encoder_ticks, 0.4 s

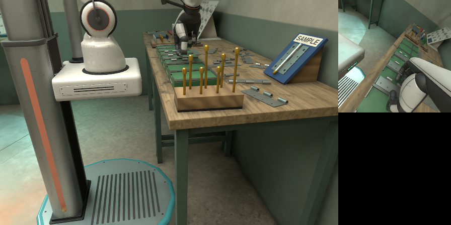R joints -2 -4 137 19 64 -127, 372 111 886, -7 -16 -99, 1 99 -16, 19, tips 24 38 154, 24 95 157, 9 62 105, -14 57 94, -31 56 83. Torso joints 471. Base. Camera 165 -906 1118, 13 89 -43, 99 -16 -2
2029,2003,3610,2261,2774,600,19,24,38,154,24,95,157,9,62,105,-14,57,94,-31,56,83,471,0,0,2048

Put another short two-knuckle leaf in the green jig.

2028,1982,3597,2235,2808,615,19,24,38,154,24,95,157,8,62,105,-14,57,93,-30,55,84,471,0,0,2048
